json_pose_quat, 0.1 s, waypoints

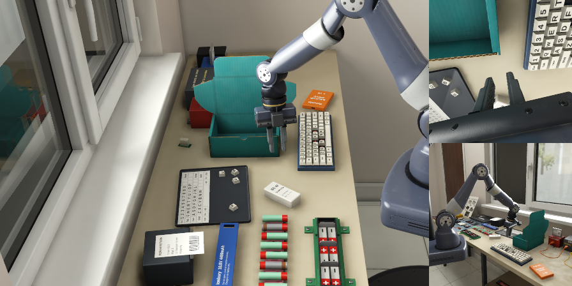R 495 37 71, -12 17 -98, -82 -57 0, 23. Base. Camera -133 1373 1057, 45 -71 -54, -87 -48 -9
{"arm": {"position": [0.495, 0.037, 0.071], "rotation": [0.048, -0.882, 0.458, 0.094], "gripper": 0.023}, "base": [0.000, 0.000, 0.000]}

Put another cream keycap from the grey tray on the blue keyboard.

{"arm": {"position": [0.565, 0.147, 0.053], "rotation": [0.038, -0.933, 0.342, 0.103]}, "base": [0.000, 0.000, 0.001]}
